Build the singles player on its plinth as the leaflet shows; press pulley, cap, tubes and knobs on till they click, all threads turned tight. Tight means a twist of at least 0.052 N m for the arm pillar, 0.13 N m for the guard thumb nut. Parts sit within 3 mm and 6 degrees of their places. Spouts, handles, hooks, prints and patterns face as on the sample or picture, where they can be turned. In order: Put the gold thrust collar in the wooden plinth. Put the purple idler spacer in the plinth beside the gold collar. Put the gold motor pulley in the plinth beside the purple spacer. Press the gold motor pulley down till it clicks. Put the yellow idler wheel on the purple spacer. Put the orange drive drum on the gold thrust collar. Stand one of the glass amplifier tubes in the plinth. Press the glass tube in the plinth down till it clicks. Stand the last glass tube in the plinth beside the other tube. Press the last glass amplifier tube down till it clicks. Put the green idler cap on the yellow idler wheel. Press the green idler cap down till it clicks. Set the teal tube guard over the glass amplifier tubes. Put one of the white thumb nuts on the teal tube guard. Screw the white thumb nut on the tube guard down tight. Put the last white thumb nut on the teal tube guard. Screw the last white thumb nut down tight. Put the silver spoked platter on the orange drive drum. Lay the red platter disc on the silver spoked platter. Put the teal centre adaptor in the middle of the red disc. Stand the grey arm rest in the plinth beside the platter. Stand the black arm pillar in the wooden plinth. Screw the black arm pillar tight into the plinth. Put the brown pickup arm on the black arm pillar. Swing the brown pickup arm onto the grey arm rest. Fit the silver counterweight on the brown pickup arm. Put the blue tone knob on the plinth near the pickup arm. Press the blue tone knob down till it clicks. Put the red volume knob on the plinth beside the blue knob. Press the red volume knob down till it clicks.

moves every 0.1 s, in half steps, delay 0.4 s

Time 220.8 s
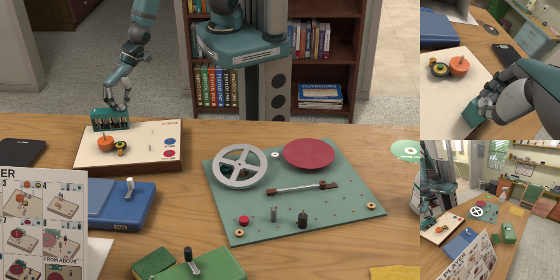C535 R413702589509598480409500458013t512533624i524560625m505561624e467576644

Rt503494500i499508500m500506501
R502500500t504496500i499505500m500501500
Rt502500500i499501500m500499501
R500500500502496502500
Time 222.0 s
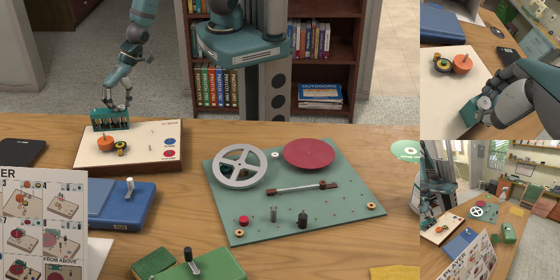C535 R413702589507599489415500448029t515525624i524569625m507568626e467576644

R505500497513472514500
R504500497513472514500
R504500497511474516500
R502500500509480513500
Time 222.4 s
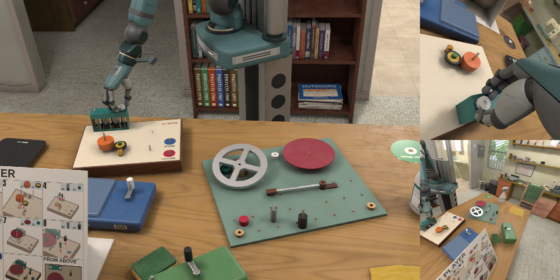C535 R412702589499600501428500431029t515525624i524569625m507568626e467576643

R502500500506486509500
R502500500503492505500
hold
hold
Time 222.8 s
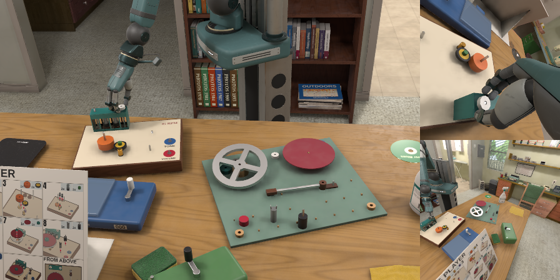C535 R413702588486599509444500417029t515525624i524569625m507568626e468576643

Rt500503500i500497500m499495499
Rt500505500i500495500m499494499
Rm500494500
Rt500504500i500495500m500495500
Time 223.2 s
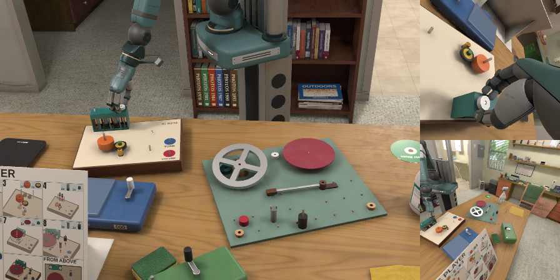C535 R413702588481598511450500414029t515525624i524569625m507568626e468576643

Rt500499500i500495500m500496500
Ri500495500m500501500
Ri499494500m500501500
Ri499493500
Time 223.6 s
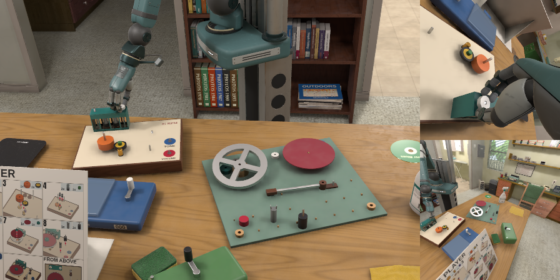C535 R413702588481598511450500414019t515528625i524563626m506561626e468576643

Rt501511498i498493498m500494498
Rt503524493i497487495m499488495
Rt504535485i496482491m499483491
Rt505534485i497481491m499484492
Rt505535485i497480492m499484493
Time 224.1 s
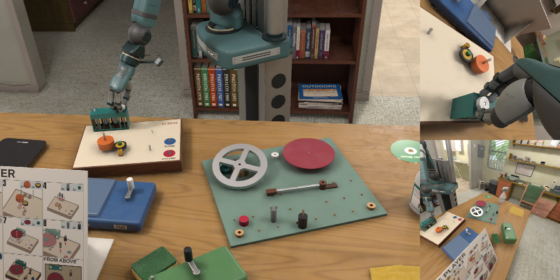C535 R413702588481598510450499414019t515527624i524561627m506562626e468576643

Rm499484493
hold
R498502502499506496500
R498502502496512491500
R498502502494518489500
R498502502491520487500
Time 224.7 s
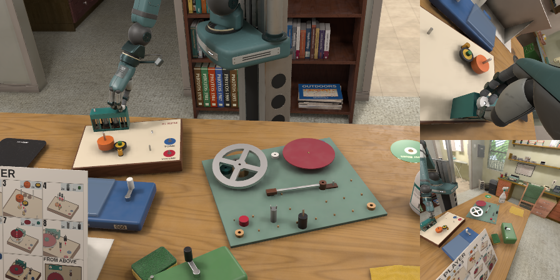C535 R413702588481598510450499414014t514531624i524560626m506559625e468576643

R498502502489522488500
R498502502489524486500t507534484i497481492m497483491
R498502502489524486500
R497502505489524488500
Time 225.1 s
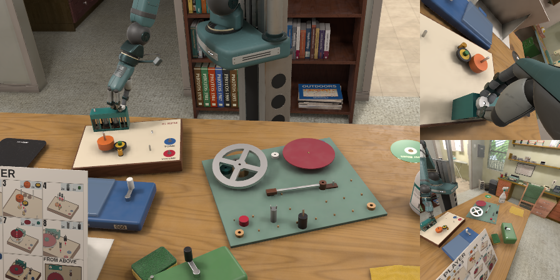C535 R413702588488599508441500419014t513531624i523560626m508559625e468576643

R497502505488524490500t511534485i496482492
R496502503488524490500
R498500502488524490500
R498500502486524491500i495481491m503486493
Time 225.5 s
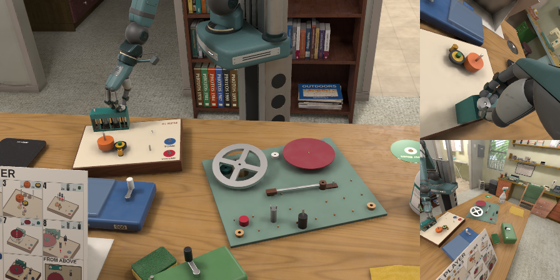C535 R413702588497600503430500429013t510531624i525559626m504559625e468576643

R496500503486522493500
R498500502486522493500
R500500500488520492500t513532485
R500500500491516494500
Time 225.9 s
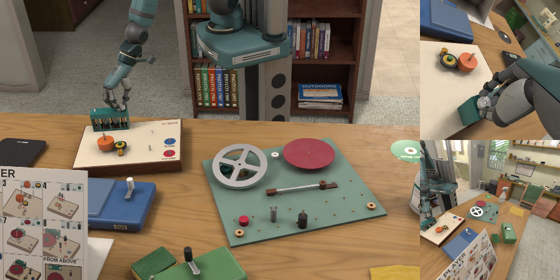C535 R413702589505600493419500442010t510533623i525559626m502557624e467576644

R500500500493508497500
R502500498t515532485i495480491m499483492
hold
Rt514528489i496482493m500486494
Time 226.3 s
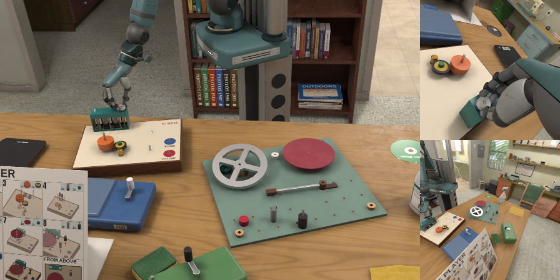C535 R412702589509598483410500455011t509533623i525559626m506559624e467576644

Rt506512497i499492498m501494498
Rt499500500i501500500m501501500
Rt499498500i500503500m500503500
Rt500496499i500505499m500504500
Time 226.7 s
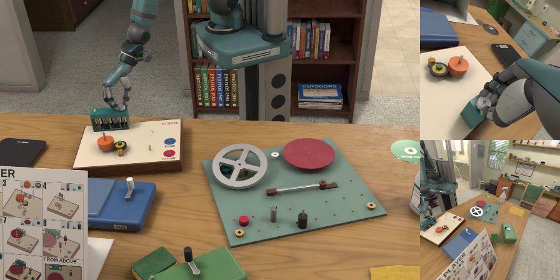C535 R413702589509598480409500459011t509533623i524560626m505558624e467576644

Rt503493500i500509499m500509500
R500502498500500500500t506492501i499508499m501510501
Rt505496501i499504500m501509501
Rt503500501i499500500m501503501
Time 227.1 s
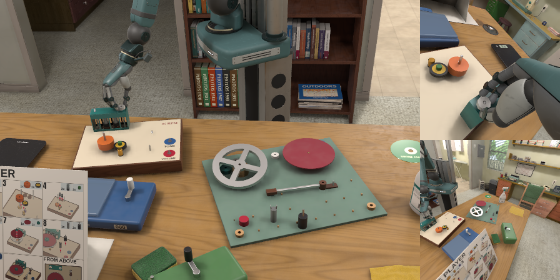C535 R412702589509597480409500459016t508530623i525562626m506561624e467576644

R500500500502496502500
R502500498507490505500t501502500
R501500496511482506500t501501500
R501500496516476509500m500500501
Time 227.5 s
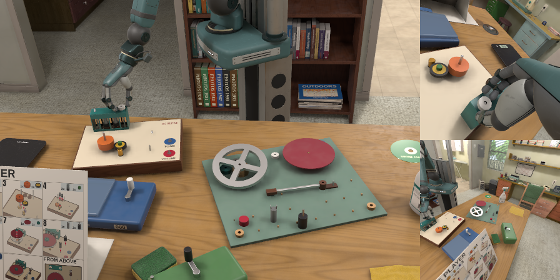C535 R412702589509597480409500459031t514524624i525570625m506570625e466576644

R501500496516472511500m500499500
R502500498516472511500
R504500497516472511500m500499500
R503498495515472513500
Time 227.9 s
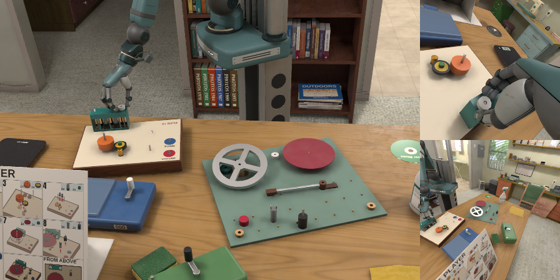C535 R413702589508599485412500452029t515525624i524569625m507570625e467576644

R503498495513470514500
R504500497513472516500
R504500499513472514500
R504500499511474514500
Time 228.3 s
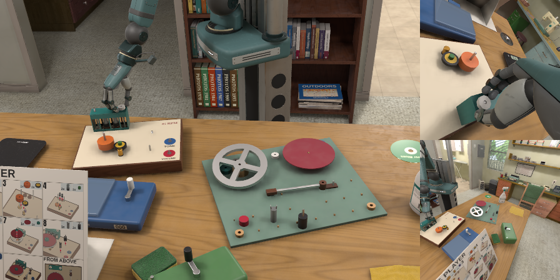C535 R413702589501600498424500435028t515526624i524569625m507569625e467576644

R502500498509480513500
R502500498506486509500
R502500500503492505500
hold
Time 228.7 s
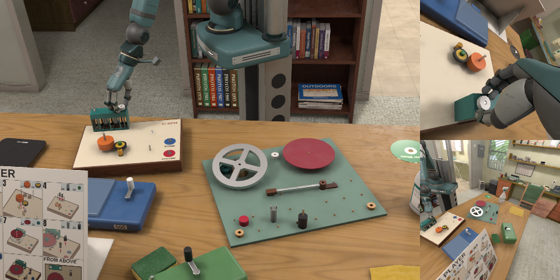C535 R413702589490599508440500420028t515526624i524569625m507569626e468576643

hold
Rt500503500i499497500m500496500
Rt500504500i499495500m500494500
Rt500504500
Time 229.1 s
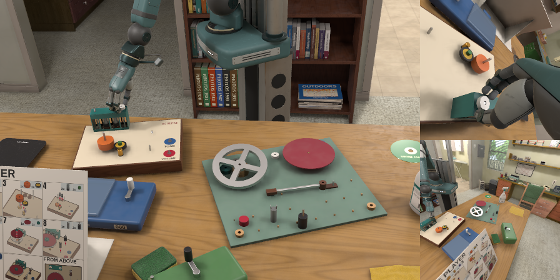C535 R413702588481598511450500414028t515526624i524569625m507569626e468576643

Rt500504500i500495500m500494499
Rt500501500i500496500m500494499
Rt500499500i500498500m500499500
Rt501511497i499496498m499495498
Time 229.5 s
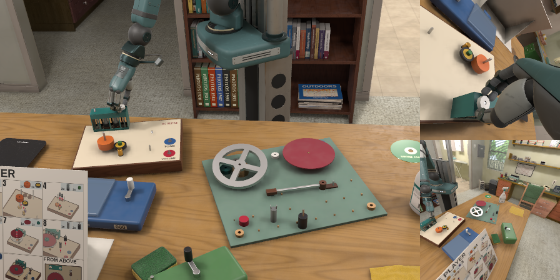C535 R413702588481598511450500414021t515529624i523565625m507564626e468576643

Rt503524491i498490496m499490495
Rt504535485i498484494m499484492
Ri498484494m499484492
Ri498484494m499484492
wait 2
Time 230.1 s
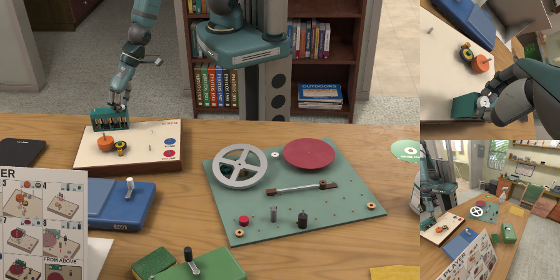C535 R413702588481598511450500414016t515531624i523562625m506561625e468576643

R500500498497506496500
R500500498494512493500
R498500498494518489500
R498500500491520487500
R496500501491522487500
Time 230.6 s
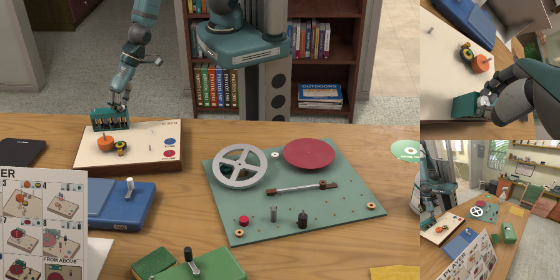C535 R413702589482598510449500414014t515532624i525561625m506560625e468576643

R496500501489524488500t507533485
R496500501489524488500
R496500503489524488500
R496500503487524488500t510533485
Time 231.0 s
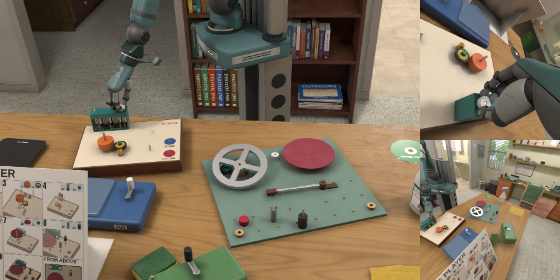C535 R413702588491599507438500421013t513532624i525560624m507561625e468576643

R496500503488524490500
R496500503488524490500
R497500505486524491500t513533485m498483492
R497500505486524491500
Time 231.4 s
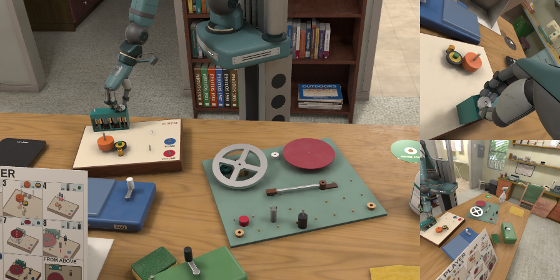C535 R413702588500600500426500433013t510532623i525560624m507561625e467576643

R497500505486522491500
R497500505488520492500
R498500502489516494500t515533485i496485494
R498500502493510497500
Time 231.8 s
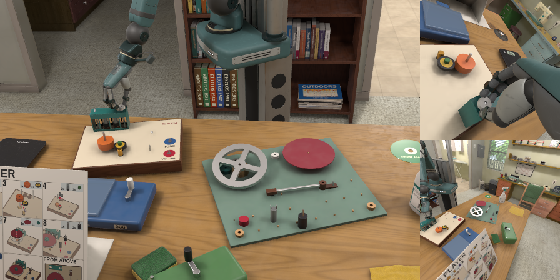C535 R413702589506599489415500447013t509532623i525560624m506561625e467576644

hold
hold
Rt516533484
hold
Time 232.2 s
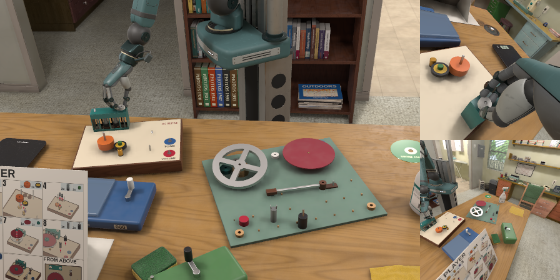C535 R413702589509598480409500458013t510533623i524560625m506561625e467576644

hold
hold
hold
Rt509518494i498491497m500491496
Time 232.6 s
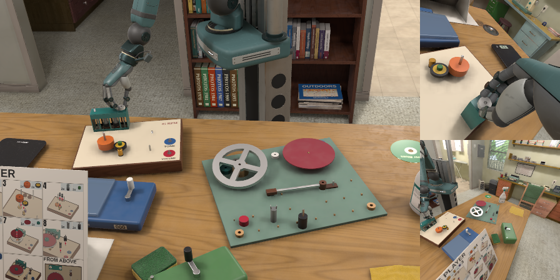C535 R413702589509597480409500458013t511532623i524560625m505561625e467576644

R500498500t499500500i500499500m500499500
R502480498t500498500i500502500m500502500
R507460496500498500500t501500500i500501500m499500500
R526452489500492500500t502498500i500503500m500501500
R547462478502488500500t502492500i500508500m500507500
R568486464502480500500t503492501m501507500
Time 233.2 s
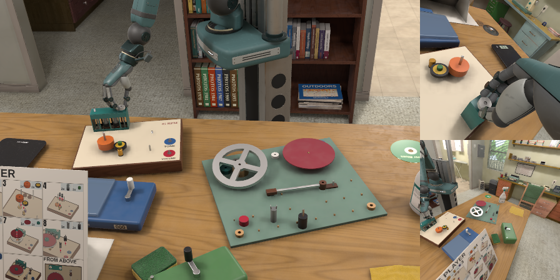C535 R413702589509597480409500459016t510531624i524561625m506562625e467576644

R585506454502476502500t503495501m501506500
R592516451502472502500
R596518448500472502500
R596518448500472500500
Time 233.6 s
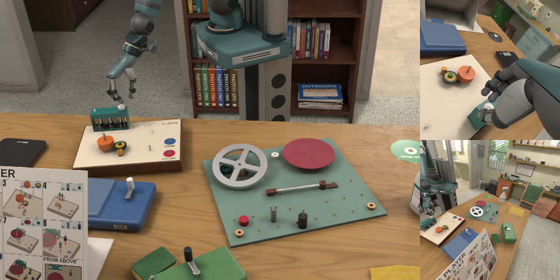C535 R422693584511598481413500450027t513525624i524568625m506567625e476571648

R598518448502472500500
R598518450502472500500
R598518450500470502500
R598518452500470502500
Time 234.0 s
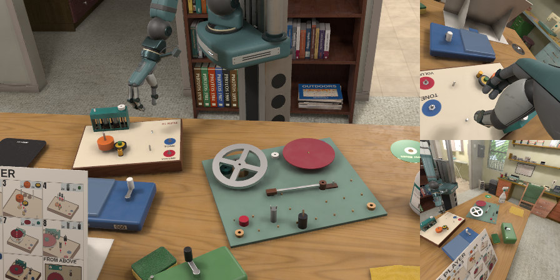C535 R439697575512598484424499435031t514523624i524570625m506570625e479572645

R601518455500472500500
R604518461500472500500
R605518466500470502500
R606518470500470502500
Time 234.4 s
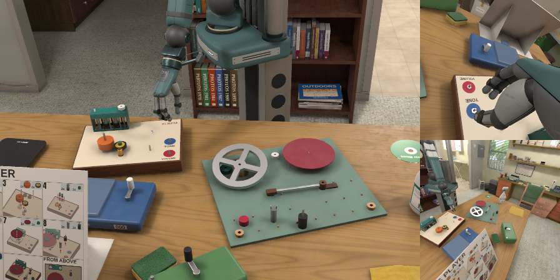C535 R459700566514598489439500420031t515523624i524570625m506570625e484573638

R609518474500472500500
R609518476500472500500
R608518478500472502500
R608518478500472502500
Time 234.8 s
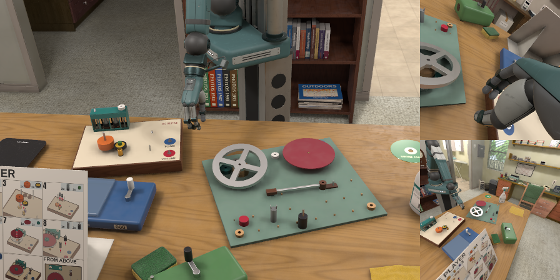C535 R480704558514599493458500409031t515523624i524570625m506570625e490575631

R608518478500474500500
R610518478500474500500
R606520479500474502500
R598524480500476502500
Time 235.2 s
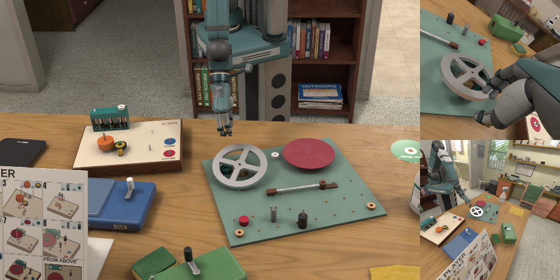C535 R502708553514599497478500402031t515523624i524570625m506570625e498578626

R586528483500480500500
R557534490500488500500
R528534496
R510522500
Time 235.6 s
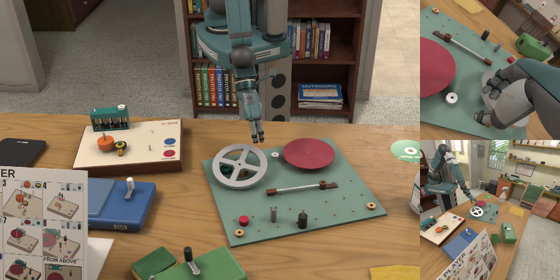C535 R524712549513599500497500400031t515523624i524570625m506570625e507583620

R502508502498500498500
hold
R500498500500500500500
hold
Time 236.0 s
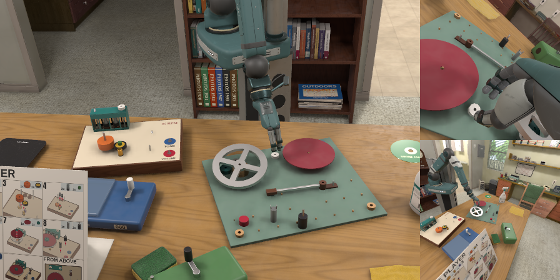C535 R534719547513599501505501400031t515523624i524570625m506570625e513589615

R500500500
hold
hold
R498514500
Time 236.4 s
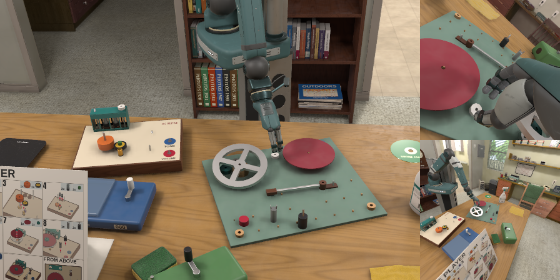C535 R534720547513599501505500400031t515523624i524570625m506570625e514589614

R498528502
R500532500
R500528500
R500524502
R500520500
hold
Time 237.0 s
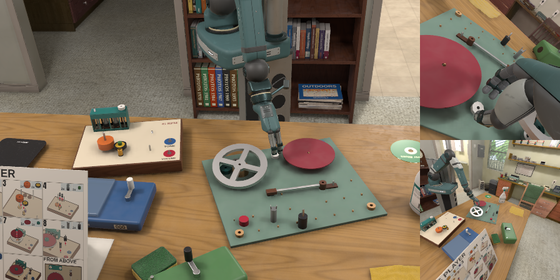C535 R534723547513599501505500400031t515523624i524570625m506570625e514591612

hold
hold
Rt501506500i500496500m500495500
hold
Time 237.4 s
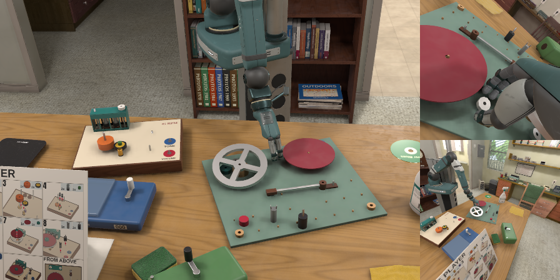C535 R534728547513599501505500400031t515523624i524570625m506570625e515595609

Rt500506500i500496500m500495500
Rt500505500i500496500m500495500
Rt500504500i500496500m500495500
Rt500499500i500496500m500499500
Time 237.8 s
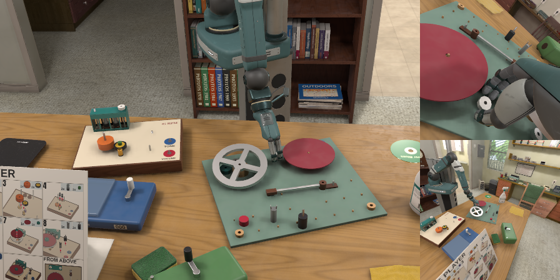C535 R534729547513599501505500400027t515526625i524568625m506568625e515596609

Rt500502499i499500500m500499499
Rt500507498i500499500m500498499
Rt501512497i499498499m500496499
Rt501509498m500497499
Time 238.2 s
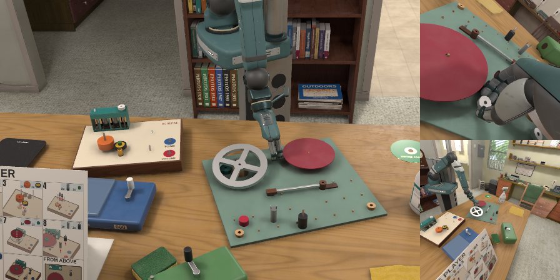C535 R534728547513599501505500400019t515530625i524563625m506563626e515596609

Ri499496499m500496499
Rt500506498
Ri500496499
Rm500496498
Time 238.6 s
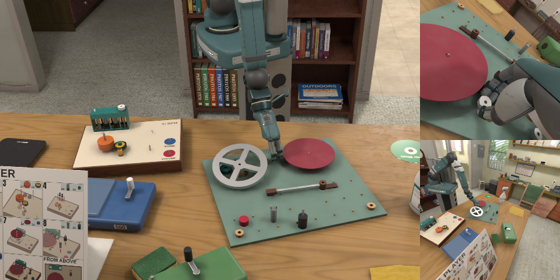C535 R534728547513599501505500400017t515532624i524564625m506563625e515596609

hold
R500488500
R498466500
R495448503
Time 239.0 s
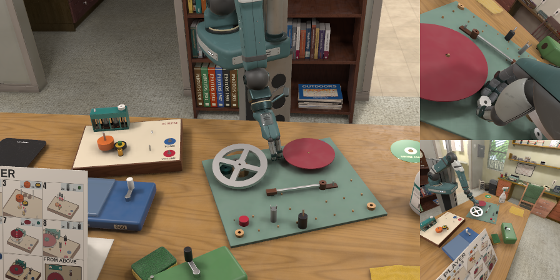C535 R534728547513599501505500400017t515531624i524564625m506563626e515596609

R487438505500502500500
R466440511500508500500
R440450516500512500500
R419464524500516500500
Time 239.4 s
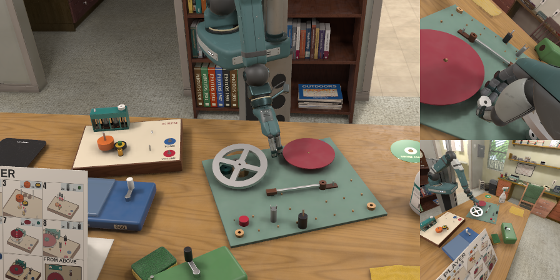C535 R534724547513599501505500400017t515531624i524563625m507563625e514593611

R406476527500520500500t500508498
R398482529500524500500t501510498i499496499m500496499
R394484530502524500500m500495499
R392484530502526502500
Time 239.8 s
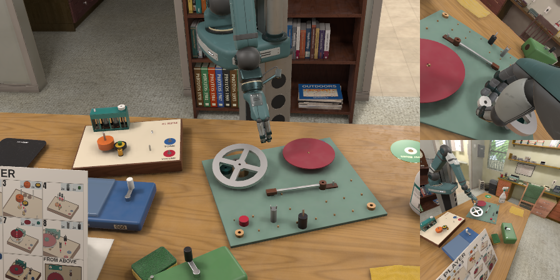C535 R525712550513599499498500400017t515531624i524563625m507563625e510584619

R392484530500526502500m499495498
R392484532500526502500
R390484532500526502500
R390484530500528502500
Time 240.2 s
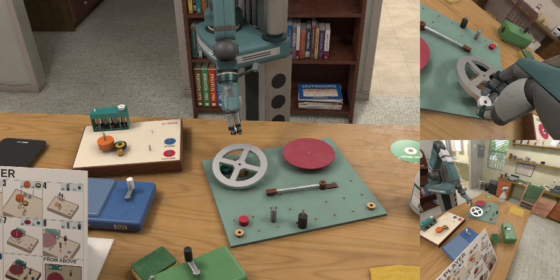C535 R503708556513599497481500402016t515532624i524563625m507563626e501578626

R390486530500528500500
R390484532500528500500
R390484532500526502500
R388484533502526502500
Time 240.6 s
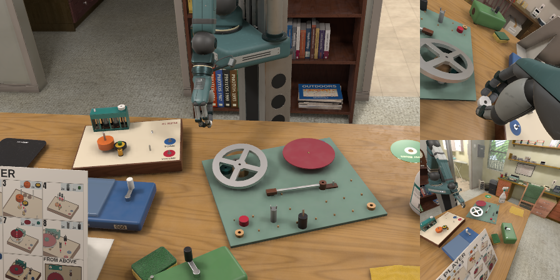C535 R481704562512599495462500408016t516532624i524563625m506562625e492575632

R388484533502526502500
R390484532500526500500
R390484532500526500500
R391484534500526502500t499510497i499495498
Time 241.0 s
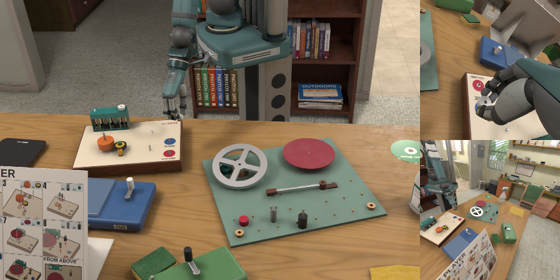C535 R459701568511599492444500417016t516532624i524563625m506562625e485573638

R388484533500524502500
R389484535500524502500
R391484534500522502500
R391484534500522502500
